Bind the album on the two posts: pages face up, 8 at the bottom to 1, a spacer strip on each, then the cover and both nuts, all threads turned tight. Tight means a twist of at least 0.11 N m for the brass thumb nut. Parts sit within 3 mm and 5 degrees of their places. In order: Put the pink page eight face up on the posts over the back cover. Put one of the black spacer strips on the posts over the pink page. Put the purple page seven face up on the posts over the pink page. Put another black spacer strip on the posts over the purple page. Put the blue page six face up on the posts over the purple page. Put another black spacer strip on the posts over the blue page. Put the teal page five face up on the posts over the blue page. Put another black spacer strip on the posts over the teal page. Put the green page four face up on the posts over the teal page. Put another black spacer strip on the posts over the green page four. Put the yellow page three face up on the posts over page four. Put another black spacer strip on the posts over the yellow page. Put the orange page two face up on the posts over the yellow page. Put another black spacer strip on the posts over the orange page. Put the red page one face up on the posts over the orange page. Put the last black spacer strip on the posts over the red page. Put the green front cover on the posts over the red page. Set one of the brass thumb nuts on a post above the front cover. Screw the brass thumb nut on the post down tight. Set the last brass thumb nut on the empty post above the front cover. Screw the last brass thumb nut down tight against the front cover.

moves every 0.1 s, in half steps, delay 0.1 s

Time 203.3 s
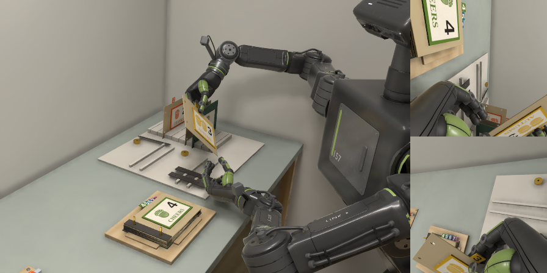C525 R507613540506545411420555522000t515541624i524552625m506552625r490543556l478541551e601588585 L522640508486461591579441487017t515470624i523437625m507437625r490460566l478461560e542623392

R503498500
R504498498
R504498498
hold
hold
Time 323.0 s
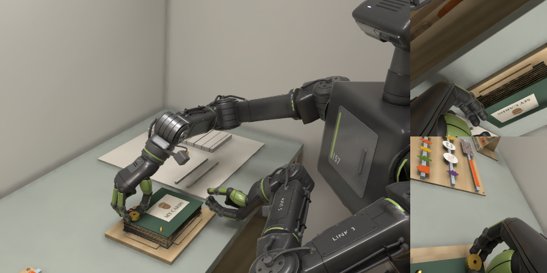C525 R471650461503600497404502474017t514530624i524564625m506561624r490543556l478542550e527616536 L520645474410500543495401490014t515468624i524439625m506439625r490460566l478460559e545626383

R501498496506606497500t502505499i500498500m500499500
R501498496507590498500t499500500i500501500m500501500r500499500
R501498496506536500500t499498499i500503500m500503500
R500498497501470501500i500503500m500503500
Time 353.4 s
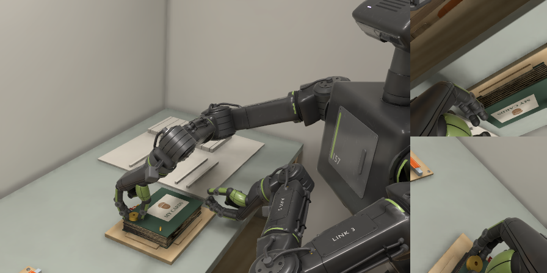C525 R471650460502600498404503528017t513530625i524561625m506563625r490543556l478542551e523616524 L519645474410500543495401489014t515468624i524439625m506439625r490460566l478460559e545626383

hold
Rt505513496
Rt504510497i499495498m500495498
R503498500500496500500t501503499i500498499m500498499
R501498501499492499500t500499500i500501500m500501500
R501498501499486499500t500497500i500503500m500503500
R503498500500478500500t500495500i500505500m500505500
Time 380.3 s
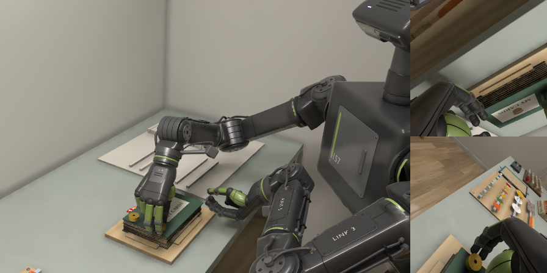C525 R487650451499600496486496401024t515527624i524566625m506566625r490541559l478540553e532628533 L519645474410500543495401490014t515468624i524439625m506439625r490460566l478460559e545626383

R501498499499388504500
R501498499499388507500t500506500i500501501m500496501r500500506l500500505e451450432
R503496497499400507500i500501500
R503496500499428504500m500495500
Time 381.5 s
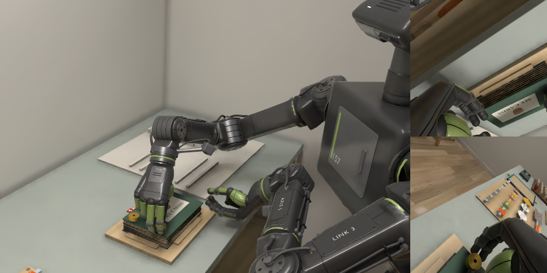C525 R488650452500600496457496410018t514532624i523566625m506562624r491540561l479539555e535632534 L520645474410500543495401490014t515468624i524439625m506439625r490460566l478460559e545627383

R501498496501614496500m500496499l500500498
R501498496501616496500t502510497i500496499m500497499
R500498497500604497500t501504499i500499500m500499500r500500501l501500500
R498496496500582497500t501500500i500502500m500502500l500500501
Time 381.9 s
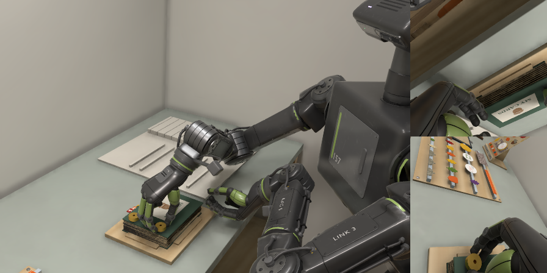C525 R488650452500600495405499470018t513530624i524565625m506562624r491540560l479539553e536638525 L520645474410500543495401490014t515468624i524439625m506439625r490460566l478460559e545626383

R498498496500522500500t501499500i500504500m500503500
R501498496503458503500i500503500l500500501
R501498501502414504500i500499500
R501498501500392506500
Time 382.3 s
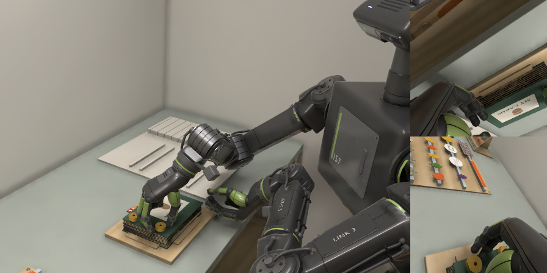C525 R488650451500600496412498453024t514527625i523567625m506565624r491540561l479539555e537637528 L519645473410500543495401489014t515468624i524439625m506439625r490460566l478460559e545626383

R500498500499386507500t500502499
R501496499499386507500t500502499e484470518
R501496499499386504500
R500496497499388504500
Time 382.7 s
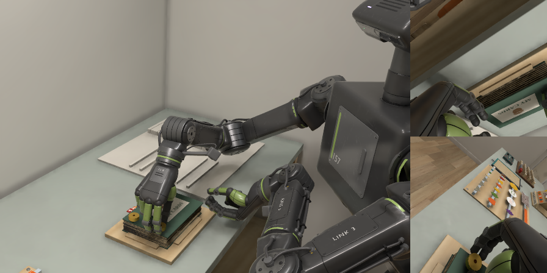C525 R488650451500600497477497403021t514529624i524566625m506565624r491540561l479539555e533630533 L519645474410500543495401490014t515468624i524439625m506439625r490460566l478460559e545627383

R500496497497388506500
R501496499497384506500t501498501i500501500m500499501r499500505l500500504
R503496500497394506500m500497501l500500505
R503496500500410506500
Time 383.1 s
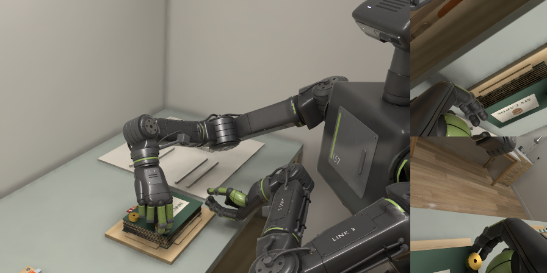C525 R487650451500600495556496417023t515528624i524567625m506564625r490540565l479539558e524622520 L519645474410500543495401490014t515468624i524439625m506439625r490460566l478460559e545627383

R503498500500442503500t500501500m501500500
R503498500500476503500t500507499i500498500m500498499l500500499
Rt501511497i500495499m500497498r500500497l500500497
R501498501500500500500t501512497i499494499m500495498l501500497
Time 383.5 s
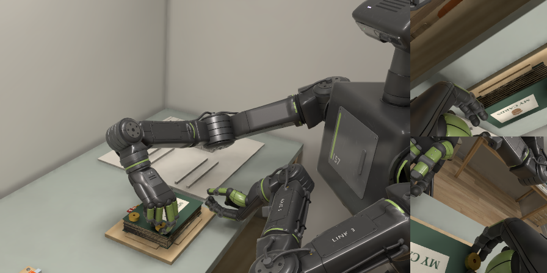C525 R488650451499600495576497435019t515531624i524567625m506563625r490540565l478539558e522618514 L519645473410500543495401489014t515468624i524439625m506439625r490460566l478460559e545627383

Rt501508498i499495499m500496498r500500497
Rt501508497m500495498r500500497l501501498
Ri499494498l501501498
R503498500500524500500t501510497i499493498m500494498r500500497l500500498
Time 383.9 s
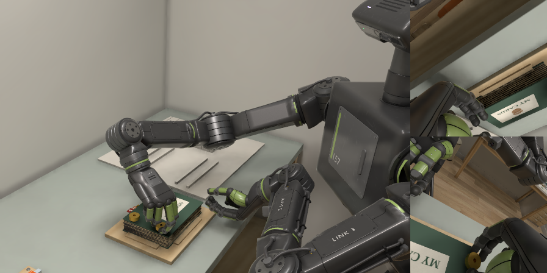C525 R487650451500600495576497435017t515532623i523566625m506562625r490540561l479540555e522618514 L519645474410500543495401489014t515468624i524439625m506439625r490460566l478460559e545627383

R503498500501556499500r500501497l500500498
R503498500501586496500t501507499i500495499m500497499l500500498
R503498500501604496500t501506499i500496499r500501497l500501498
R503498500500614494500t502507498l500501498
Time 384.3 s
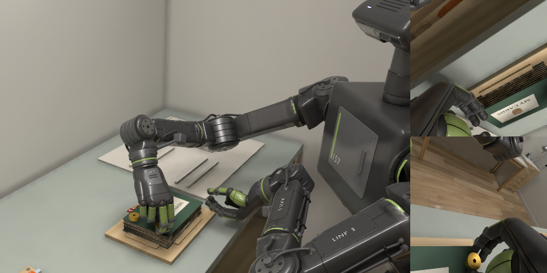C525 R487650451499600496527497404017t514531624i524565625m506561625r490541558l478540553e528625526 L519645474410500543495401490014t515468624i524439625m506439625r490460566l478460559e545627383

R504498498500614494500t502509498i499496499r500501498
R503498497500612494500t502510497i499495499m500496499l500501499e538538527
R504498496500612494500t502511497r500501499
R503498494500612494500t503511497r500501499
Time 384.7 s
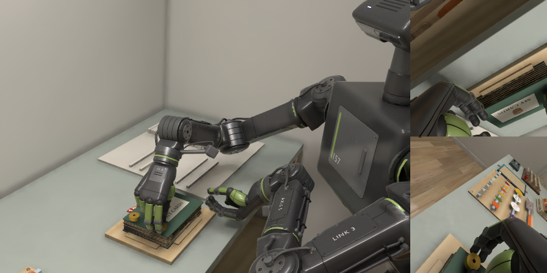C525 R488650452500600496446497416016t514531624i524565625m507560625r490542556l478542551e536633533 L520645474410500543495401490014t515468624i524439625m506439625r490460566l478460559e545627383

R503498494500614494500e508534453
R501498496500608494500t502506498i499498499m500499499
R500498494501594496500t500501500i500501500m500501500r500499500
Rt500499500i500503500m500503500
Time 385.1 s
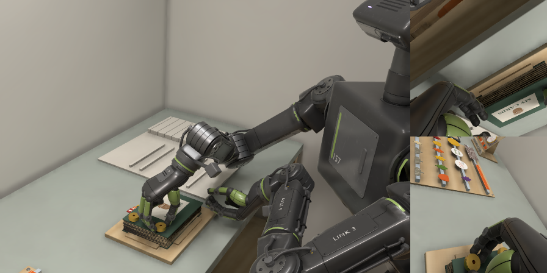C525 R488650452500600495402499478018t512529624i524564625m507560624r490542556l478542551e537639522 L520645474410500543495401490014t515468624i524439625m506439625r490460566l478460559e545626383

R501498496501484501500t502499500i500504501
R501500499503428503500i500501500m500502500
R503500500502398504500i500499500
R503498500499388504500
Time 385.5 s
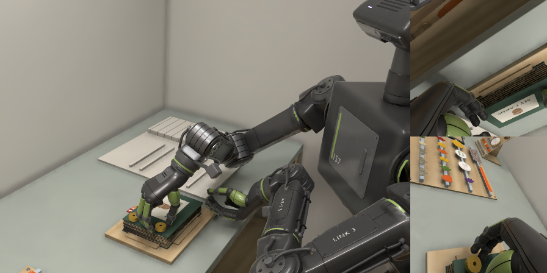C525 R488650451500600496418497443023t514527624i524567625m507563624r490542556l478542551e537636529 L519645474410500543495401490014t515468624i524439625m506439625r490460566l478460559e545626383

R503498500499386504500t500502499
R501496499499386504500
R500496497499388504500
R503496497499386504500
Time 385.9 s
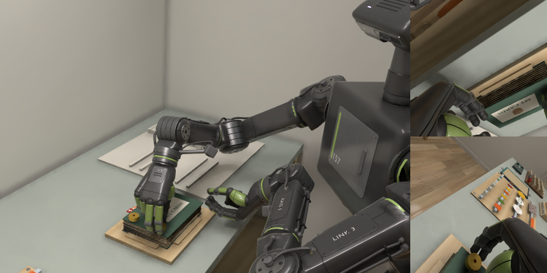C525 R487650451500600496489496401021t514529623i524566625m507563624r490542556l478542551e532628532 L519645474410500543495401490014t515468624i524439625m506439625r490460566l478460559e545626383

R503496497497384506500i500499500
R501496499497390506500t501502501i500501500m500501501r500499510l501497509
R503498500500404506500
R503498500499440504500t501503501
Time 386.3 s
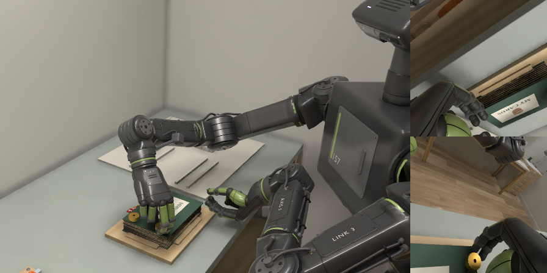C525 R487650451500600495564497423021t515530624i524567625m507565625r490540564l479539558e523620518 L519645474410500543495401490014t515468624i524439625m506439625r490460566l478460559e545627383

R503496500500506500500t500504500
R503498500501562499500t500503499i500499500m500498499
R504498501501596496500t501506498i499497500m500496499r500500498l500501498
R503498500500612494500t502507497i499496499r500500497l501500497
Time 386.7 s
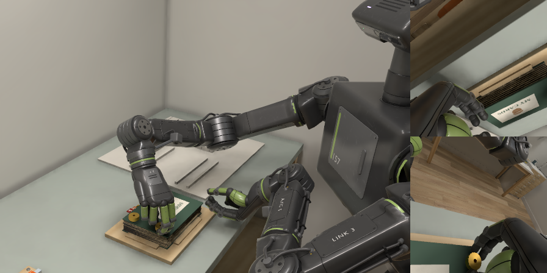C525 R487650451499600496535496407019t514531624i524567625m507564625r490541565l479539560e527624525 L519645474410500543495401490014t515468624i524439625m506439625r490460566l478460559e545627383

R503498500500614494500t502508498m499495498l501500497
R503498497501612496500t502509498i500496499r500500497l501500497e541540535
R503498497501612496500t502510498i500495499m500495498r500500497
R503496494498614496500l500500498e524538489
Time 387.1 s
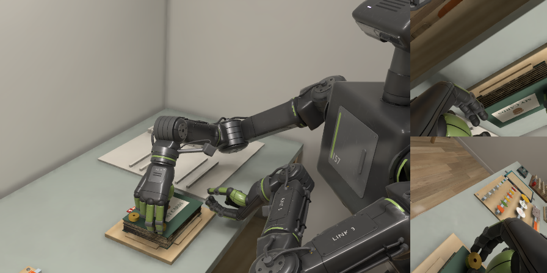C525 R488651452500600497454497411017t514532624i524566625m506562624r490540561l479539556e535632534 L520645474410500543495401490014t515468624i524439625m506439625r490460566l478460559e545627383

R501496496500616497500t503510497m500497499r500500497l500500498
R501496496500614497500t502507498i499497499m500498499r500500498
R500496494500600497500t501503499i499500500m500499500r500500501l500500501
R498496496500572497500t501500500i500502500m500502500
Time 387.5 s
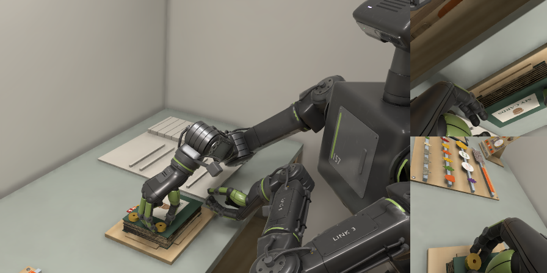C525 R488650452500600495404499473018t513530624i524565625m506561624r491540559l479539554e536638524 L520645474410500543495401490014t515468624i524439625m506439625r490460566l478460559e545627383

R498496496501508501500t501499500i501504500m500503500
R501498496502448504500i501502500m500503500
R501498499500408506500i500499500
R501498501500390506500
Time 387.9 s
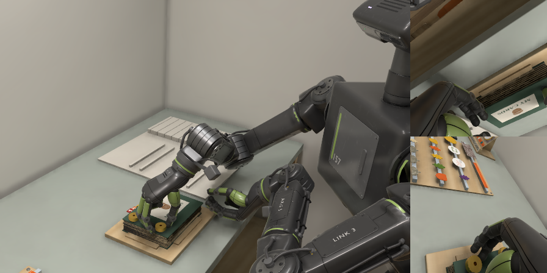C525 R488651451500600496414498449023t513528624i524567625m506564624r491540561l479539555e537637528 L519645474410500543495401490014t515468624i524439625m506439625r490460566l478460559e545627383

R500496500499386507500t501503499
R500496500497386506500
R501496499499386504500t500501500
R500496497497388506500t500501500
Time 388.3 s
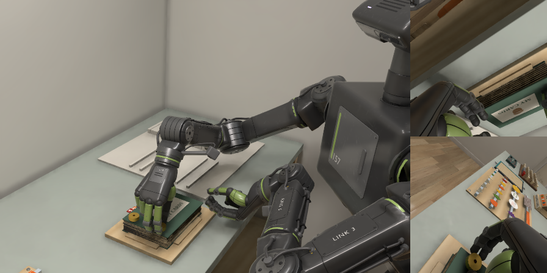C525 R488651452500600497481497402021t514530624i524566625m506565624r491540561l479539555e533629533 L519645474410500543495401490014t515468624i524439625m506439625r490460566l478460559e545627383

R500496497497386506500
R501496499497384506500t501499500i500501500m500497501r500500505l500500504
R503496497500398506500
R503496500500416506500t501501500m500501500
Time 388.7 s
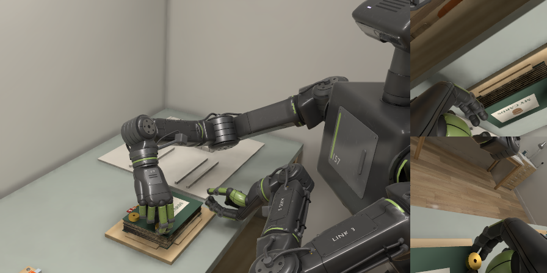C525 R487650451500600495559497419022t515529624i524567625m506563625r491540565l479539559e523621519 L519645474410500543495401490014t515468624i524439625m506439625r490460566l478460559e545627383

R503498500500450503500t501506499i499497500m500500499r499500500l501500500
R503498500499482501500t501511497i499495499m500498498r500500497l501500497
Rr500500497
R503498500500500500500t500506498r500500497
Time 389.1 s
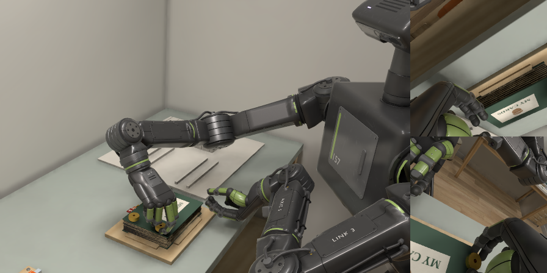C525 R487650451499600495576497435018t515532623i524566625m506564625r490540563l479539557e521618514 L519645474410500543495401490014t515468624i524439625m506439625r490460566l478460559e545627383

Rt501506499m500497499r500500497l500500498
Rt501507498i500495499m500496499l500500498
Rt501508498r500500497l500501498
Rt501509498r500500497l500501498
R503498500500516500500i499495499l500501498
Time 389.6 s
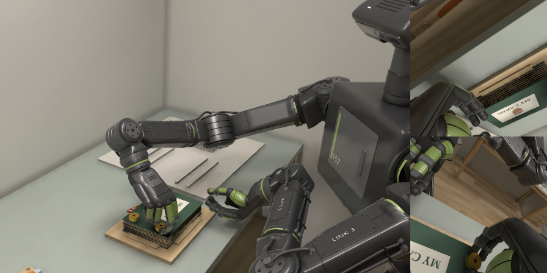C525 R487650451500600495576497435018t515532624i524566625m506563625r490540560l479540554e521618514 L519645474410500543495401489014t515468624i524439625m506439625r490460566l478460559e545627383

R503498500501546499500r500501498l500501498
R504498501501576496500t501510498i499494499m500496499l500501498
R503498500501600496500
R503498500501612496500t503511497r499501499l500501499
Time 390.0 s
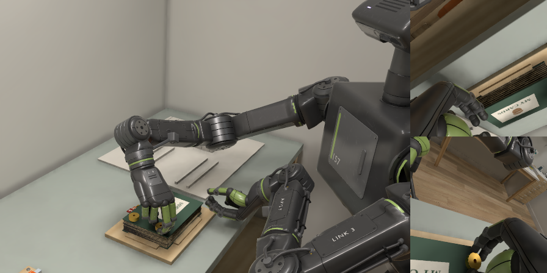C525 R487650451499600496543497410017t514532624i524566625m506563625r491541557l478541552e527624525 L519645474410500543495401490014t515468624i524439625m506439625r490460566l478460559e545627383

R503498500500614494500
R503498497500612494500r499501499e542542531
R503498497500612494500r500501499
R501500496500612494500
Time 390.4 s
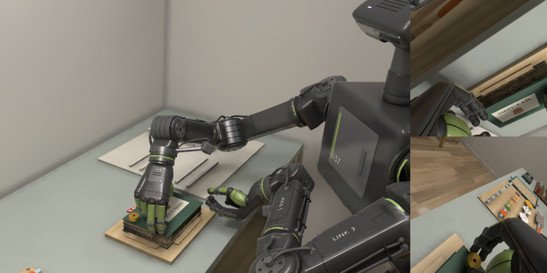C525 R488650452500600497461497408017t515532624i524565625m506563625r490542556l478542551e535632533 L520645474410500543495401490014t515468624i524439625m506439625r490460566l478460559e545626383

R501500496500614494500e510534463
R500498494501612496500t501508498i499497499m500498499
R498498496501600496500t500502500i500499500m500501500
R498498496500568497500t501500499i500503500m500502500
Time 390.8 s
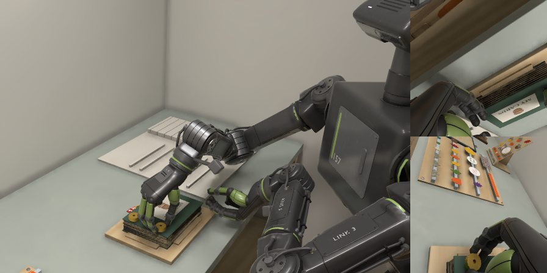C525 R488650452500600495406498466018t514530624i524564625m506561624r490542556l478542551e536639523 L520645474410500543495401490014t515468624i524439625m506439625r490460566l478460559e545627383

R500500497501504501500t502499499i500505500m500504500
R501500499503442503500i500503500
R503500500503406503500t502502500
R503498500502390504500
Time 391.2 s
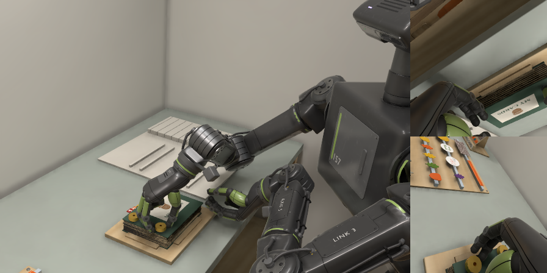C525 R488650451500600496410498457025t515527624i524568625m506565624r490542556l478542551e537637528 L519645473410500543495401489014t515468624i524439625m506439625r490460566l478460559e545627383

R500498500500384506500t500502500
R500496500499386504500t500502500
R501496499499386504500
R501496499499386504500t500499500r500499502l500499501
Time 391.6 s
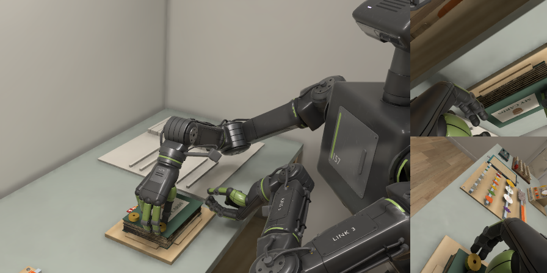C525 R488650452499600497471497404023t515529624i524568625m506566624r490542556l478542551e532629533 L519645474410500543495401490014t515468624i524439625m506439625r490460566l478460559e545627383

R501496499499384504500
R501496499497386506500t500504500i500496500m500497501r500498510l501497509
R503496497497398506500l501498508
R503498497499424504500i499500500m500502501
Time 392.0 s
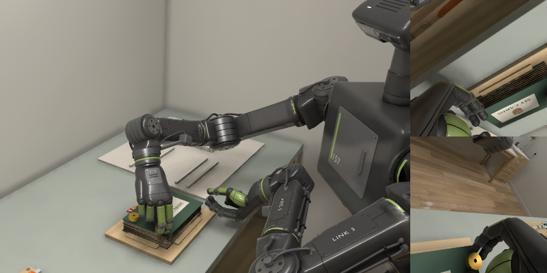C525 R487650451499600495553496416021t515530624i524567625m506565625r490540562l479539556e524621519 L519645474410500543495401490014t515468624i524439625m506439625r490460566l478460559e545627383

R503498500501486501500t500501500i499499500m500499500
R503498500501548499500t500506498i499497499m500497499r500500499l500500499
R501498501501590496500t501511497i500494499m500494498r500500497l500500497
R501498501500610494500t502512496i500493498m500494498l501500497
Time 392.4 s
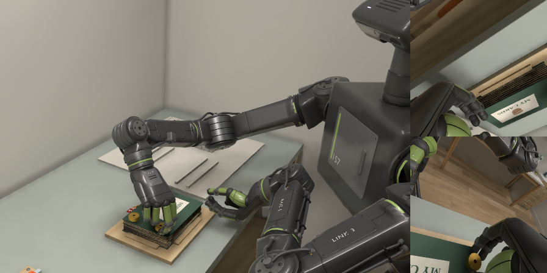C525 R488650451499600496550497414019t514531624i523566625m506564625r490540566l479539559e526623524 L519645474410500543495401489014t515468624i524439625m506439625r490460566l478460559e545627383

R503498500500614494500i499493498r500500497l501501497
R504498498500612494500i499493498r500500497e544538544
R503498497501610496500t503511497r500500497l500500498e537540519
R503498497501614496500r500500497l500500498
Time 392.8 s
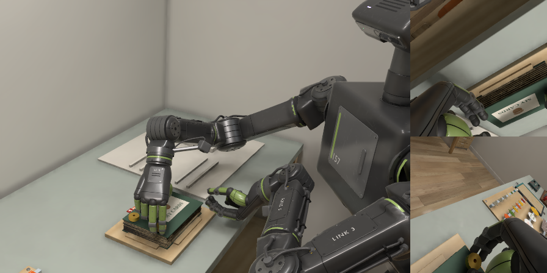C525 R488651452500600496469496405017t514532624i524565625m506562625r490540562l479540555e535631533 L519645474410500543495401490014t515468624i524439625m506439625r490460566l478460559e545626383

R501496496501614496500
R501498496500616497500t503510498m500497499r500500498l500500498
R498498496500606497500t501505499i499498500m500499500r500501500l501500500
R498496496500586497500t500500499i500502500m500502500r500500501l500500501
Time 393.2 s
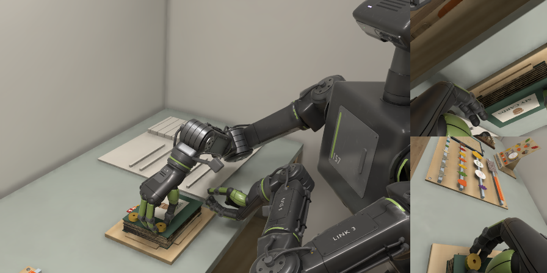C525 R488650452500600495408498460017t514531624i524564625m506561625r490540559l479540553e536638525 L520645474410500543495401490014t515468624i524439625m506439625r490460566l478460559e545626383

R500496497501530499500t501499499i500504500m500504500
R501498496503464503500i501504500
R501498499502416504500i500501500
R503498500500392506500i500499500
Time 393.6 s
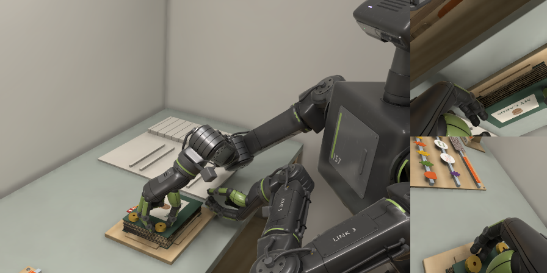C525 R488650451500600496407499463024t513527624i524567625m506565625r490540560l478540554e536637527 L519645473410500543495401489014t515468624i524439625m506439625r490460566l478460559e545626383

R501498501500386506500t501502500
R500496500499386507500
R500496497497388506500e477472495
R501496499499388504500
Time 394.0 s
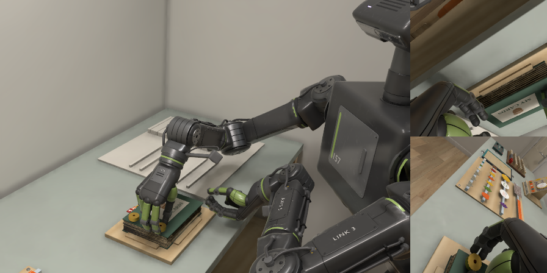C525 R488650452499600497465497406022t514529624i524566625m506565625r490540560l478540554e533630533 L519645474410500543495401490014t515468624i524439625m506439625r490460566l478460559e545626383

R501498499499386504500
R501498499497384506500t501500500r500500502l501499502
R503496497497392506500t501503500i499500500m500496500r500500506l501499505
R503496497500408506500
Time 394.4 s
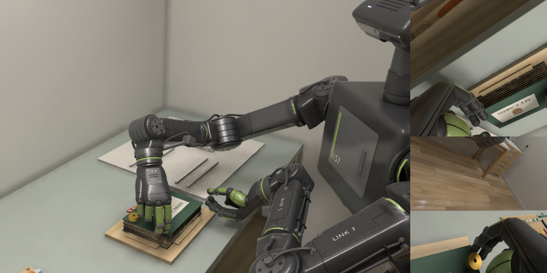C525 R487650451500600495547496412022t515529624i524567625m506565625r490540562l479539556e524622520 L519645474410500543495401490014t515468624i524439625m506439625r490460566l478460559e545626383

R503496500502438504500t500503500l500500503
R503498500500474503500t500501500i500499500m500500499
Rt500506498i500497499m500499499r500501498l500501499
Rt500507498i500496499m500498499r500500497l501500497
